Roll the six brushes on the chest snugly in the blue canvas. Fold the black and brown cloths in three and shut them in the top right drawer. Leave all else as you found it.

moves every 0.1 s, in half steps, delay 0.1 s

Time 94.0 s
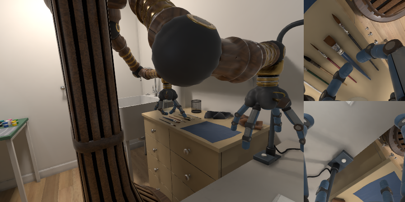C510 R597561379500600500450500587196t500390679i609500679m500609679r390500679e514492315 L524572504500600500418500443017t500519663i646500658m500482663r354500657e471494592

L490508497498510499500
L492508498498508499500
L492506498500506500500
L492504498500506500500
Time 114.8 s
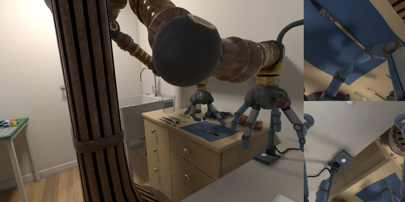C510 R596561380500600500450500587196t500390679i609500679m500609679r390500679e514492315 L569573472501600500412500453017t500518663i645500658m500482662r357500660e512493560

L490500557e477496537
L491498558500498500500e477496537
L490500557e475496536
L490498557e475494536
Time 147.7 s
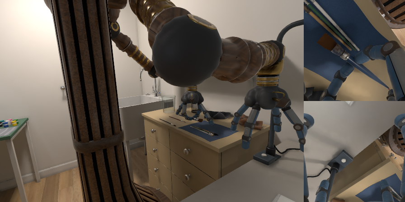C510 R596561380500600500450500587196t500390679i609500679m500609679r390500679e514492315 L561574472499600500414499449010t500515663i639500663m500485662r360500663e508496561

L538502457e534496454
L538506457e535496452
L535508458e532496453
L532510461e527496456
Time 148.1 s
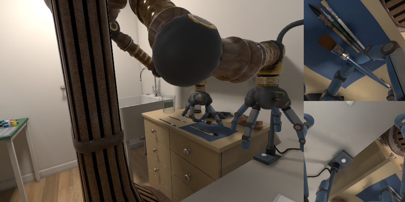C510 R596561380500600500450500587196t500390679i609500679m500609679r390500679e514492315 L570575463499600500414499448010t500515663i639500663m500485662r360500663e516495551

L524512467
L516516475
L508520481
L503524488
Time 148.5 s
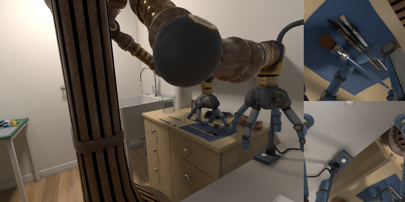C510 R596561379500600500450500587196t500390679i609500679m500609679r390500679e514492315 L574579457499600500414499449010t500515663i639500663m500485662r360500663e519495544

L500522494
L498516499
L498506501
hold
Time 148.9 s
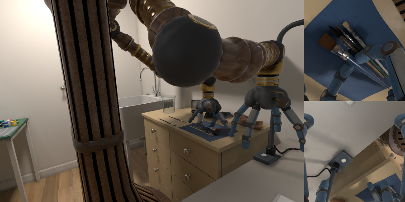C510 R596561380500600500450500587196t500390679i609500679m500609679r390500679e514492315 L574583456500600500414500449010t500515663i639500663m500485662r360500663e518497542

hold
L498500501500498500500t500498499i501500499m500504498r501500500
Lt500499499m500501499r501500500
Lt500501500i500500501m500499500r499500500
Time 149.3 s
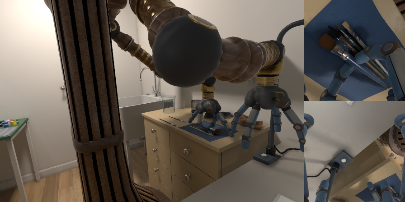C510 R596561380500600500450500587196t500390679i609500679m500609679r390500679e514492315 L574583456500600500415500448011t500515663i640500662m500485662r361500663e518497542

Lt500501500i499500501
Lt500502500i499500501m500498500
Lt500503500i498500501m500497500
Lt500505500i499500500m500495500r500500499
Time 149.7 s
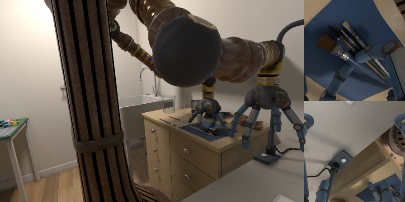C510 R596561380500600500450500587196t500390679i609500679m500609679r390500679e514492315 L574583456500600500415500448016t500518663i636500666m500482663r360500663e518497542

Li502500498m500496500r497500497
Li505500496r495500496
Li508500494r495500496
hold
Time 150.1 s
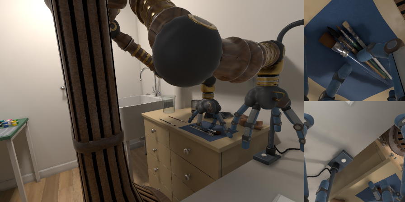C510 R596561380500600500450500587196t500390679i609500679m500609679r390500679e514492315 L574583456500600500415500448023t500521663i633500668m500479663r356500659e518497542

Li506500495
Li505500496r497500497
Li505500496
hold
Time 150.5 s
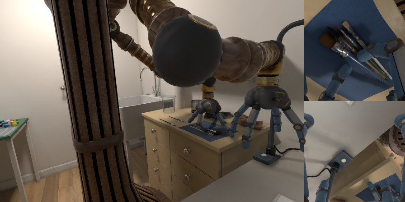C510 R596561380500600500450500587196t500390679i609500679m500609679r390500679e514492315 L574583456500600500415500448023t500522663i640500663m500479663r357500661e518497542

L498496501t500497499i506500495m500502500r497500497
L498490501t500498499i504500496m500502499
L498482501t500497498i499500500m500505498r501500500
L497476503t500500501i501500498m501500500r496500497e509488505
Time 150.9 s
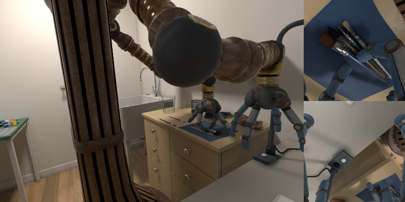C510 R596561380500600500450500587196t500390679i609500679m500609679r390500679e514492315 L574581456500600500415500448019t500519662i644500659m500481662r359500662e518497543

L494476505t500498499i499500501m500502499r497500497e508486509
L492476512t500499501i503500498m500500502r494500494
L486478521t500499499i500500501m500502499r496500496
L480480534t500500501i501500499m500500501r495500495
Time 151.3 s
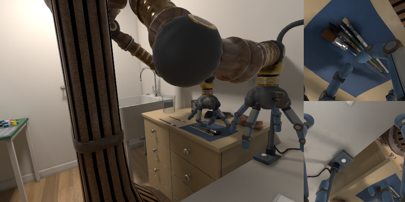C510 R596561379500600500450500587196t500390679i609500679m500609679r390500679e514492315 L573576458500600500415500448016t500518662i646500658m500482662r359500662e518495547

L473482544r495500496
L471486550i501500499e476498547
L470492552i504500496e476496547
L470496552500502500500r496500496
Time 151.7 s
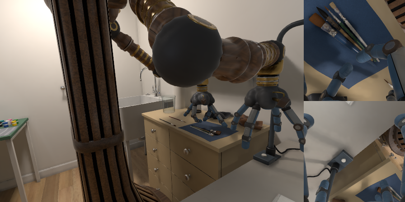C510 R596561380500600500450500587196t500390679i609500679m500609679r390500679e514492315 L567574469500600500415500448017t500518663i643500660m500482663r356500660e512495557

L471498550
L471500550501502502500
L471500550i503500498r496500496e474494538
L470500552r497500497
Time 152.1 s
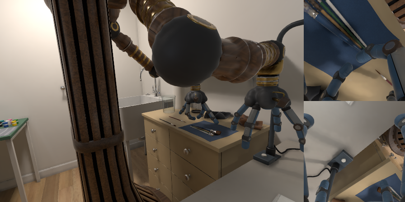C510 R596561380500600500450500587196t500390679i609500679m500609679r390500679e514492315 L562574478500600499414500449017t500518663i643500660m500482663r357500661e504496567

L472498552500502500500
L472498552
L470498552502502501500r497500497e470490539
L471498550e470488537
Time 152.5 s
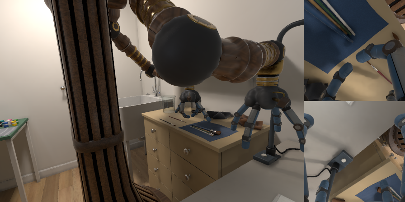C510 R596561380500600500450500587196t500390679i609500679m500609679r390500679e514492315 L555574491501600500413500450017t500518663i646500658m500482663r358500662e496494577

L471500550e468488537
L471500548499502502500r497500497
L473500548
L472504552r497500497
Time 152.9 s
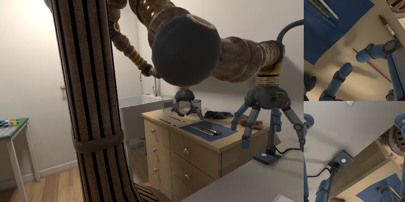C510 R596561380500600500450500587196t500390679i609500679m500609679r390500679e514492315 L549574502500600499413500451017t500518663i646500657m500482663r360500663e487492585

L470510552r494500495
L471518548e465490527
L476524541r495500496
L483526530r497500497
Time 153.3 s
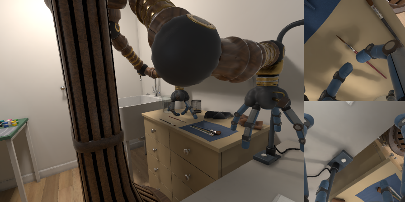C510 R596561380500600500450500587196t500390679i609500679m500609679r390500679e514492315 L544577511500600500413500452017t500518663i646500657m500482663r356500659e478491592

L488526519
L493526510
L494528505
L496524501
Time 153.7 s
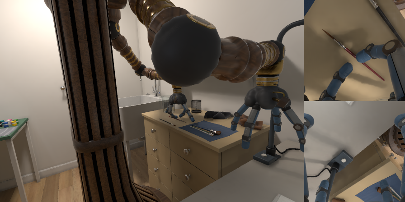C510 R596561380500600500450500587196t500390679i609500679m500609679r390500679e514492315 L542583515500600500413499451017t500518663i646500657m500482663r354500658e475492592

L498516501
L498508501
hold
hold
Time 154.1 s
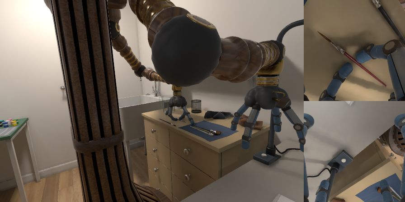C510 R596561379500600500450500587196t500390679i609500679m500609679r390500679e514492315 L542586515500600500413500451016t500518662i646500657m500482662r354500657e475493591

Lt500495500m500504500
hold
Lm500504501
Lt500496501m500504501
L498500499t500496501m500504501
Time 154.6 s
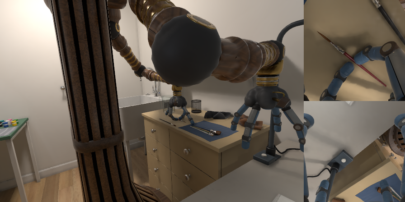C510 R596561380500600500450500587196t500390679i609500679m500609679r390500679e514492315 L542586515500600500413500451005t500512662i646500657m500487662r354500657e475493591

Lt500496501m500504501
Lm500501500
Lt500499499i498500501m500502498r502500501
Lt500498497i493500506m500505496r507500506
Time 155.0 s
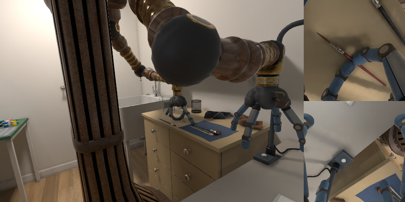C510 R596561380500600500450500587196t500390679i609500679m500609679r390500679e514492315 L542586515500600500413500451001t500509663i645500658m500489663r355500658e475493591

Li492500506r508500506
Lt500497498i492500506r508500506
Li492500506r508500506
Li492500506r508500506
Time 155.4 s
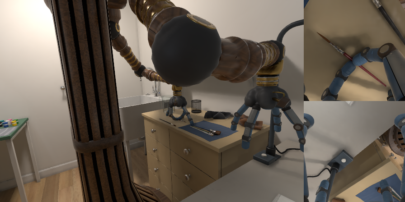C510 R596561380500600500450500587196t500390679i609500679m500609679r390500679e514492315 L542586515500600500413500451000t500509662i639500663m500490662r362500664e475493591

hold
hold
Li501500499r498500498
Lr496500497
hold
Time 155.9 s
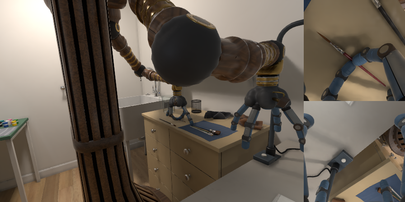C510 R596561380500600500450500587196t500390679i609500679m500609679r390500679e514492315 L542586515500600500413500451000t500508662i639500663m500490662r361500663e475493591

Li501500499r499500499
Li501500499
hold
Li501500499r501500501
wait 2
L498494499
L498486499
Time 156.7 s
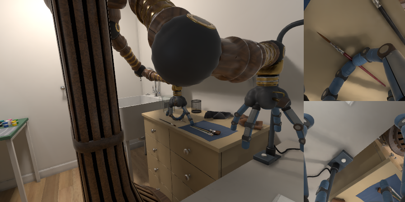C510 R596561380500600500450500587196t500390679i609500679m500609679r390500679e514492315 L542586515500600500413500451000t500509662i640500661m500490662r361500663e475493591

L498482501
L498480501
L498480499e509488505
L498482499
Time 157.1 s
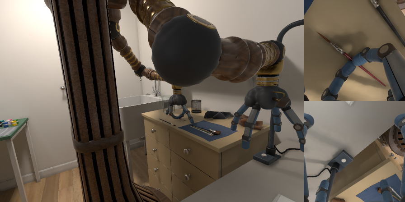C510 R596561380500600500450500587196t500390679i609500679m500609679r390500679e514492315 L542582515500600500413500451000t500509662i640500661m500490662r361500663e475491592

L498488501
hold
hold
hold
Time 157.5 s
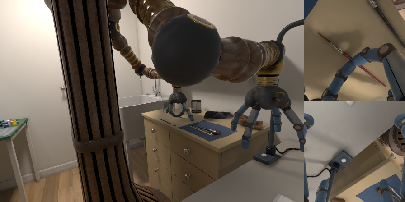C510 R596561380500600500450500587196t500390679i609500679m500609679r390500679e514492315 L542580515500600500413500451000t500509662i640500661m500490662r361500663e476491593

L500496494
L504490487
L508484481
L509482478
L510482472
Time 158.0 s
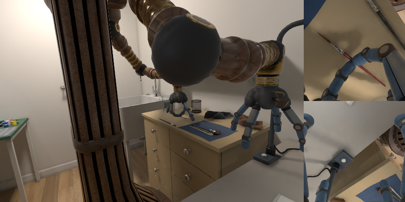C510 R596561380500600500450500587196t500390679i609500679m500609679r390500679e514492315 L544578512500600500413500451000t500509662i640500661m500490662r361500663e479491591

L512484466
L516488459
L518492453e542506469
L520494452
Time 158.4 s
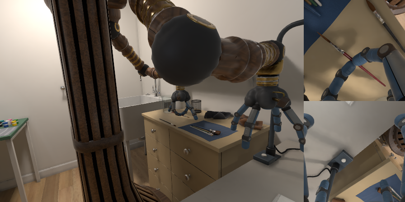C510 R596561380500600500450500587196t500390679i609500679m500609679r390500679e514492315 L548575502499600500413499451000t500509662i640500661m500490662r361500663e486493585

L520494452
L521496450
L520496447501502498500
L520496447e543504460
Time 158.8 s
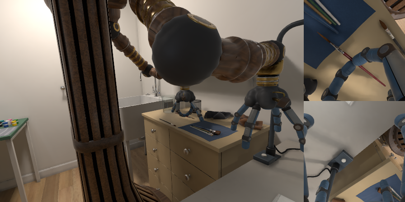C510 R596561380500600500450500587196t500390679i609500679m500609679r390500679e514492315 L553574491499600500412499452000t500509662i640500661m500490662r361500663e495495576

L521496448e543502460
L523498448e540504457
L521498448e536504456
L520498447e534502456
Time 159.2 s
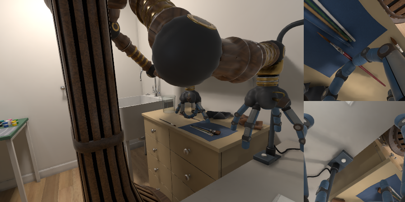C510 R596561380500600500450500587196t500390679i609500679m500609679r390500679e514492315 L558574481499600501412500452000t500509662i640500661m500490662r361500663e504496567

L521498448e534502456
L521500448e532502453
L522502446e533502451
L522504446e531500451
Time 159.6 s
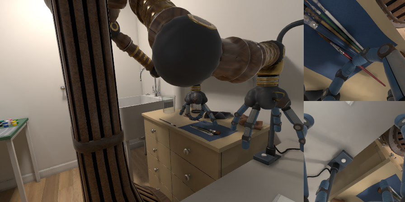C510 R596561380500600500450500587196t500390679i609500679m500609679r390500679e514492315 L564574467499600501412500452000t500509662i640500661m500490662r361500663e512496557

L519506449e528500454
L516508459
L513512470
L508518479
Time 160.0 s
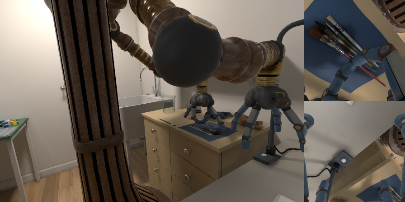C510 R596561379500600500450500587196t500390679i609500679m500609679r390500679e514492315 L568576458499600501412500452000t500509662i640500661m500490662r361500663e517496548

L504524487
L500522492
L498518499
hold
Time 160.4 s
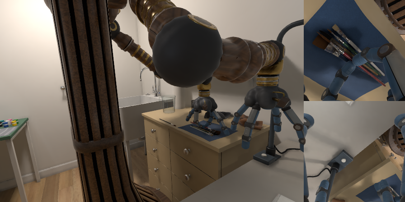C510 R596561380500600500450500587196t500390679i609500679m500609679r390500679e514492315 L569581456500600500412500452000t500509662i640500661m500490662r361500663e517498545

L498502501
hold
hold
Lt500498499i501500499m500503498
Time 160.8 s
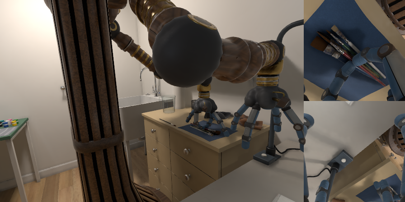C510 R596561380500600500450500587196t500390679i609500679m500609679r390500679e514492315 L569582456500600500412500452000t500509662i640500661m500490662r361500663e516498545

Lt500499499m500501499
Lt500501500i500500501m500499500
Lt500502500i499500501
Lt500503500i499500501m500498500
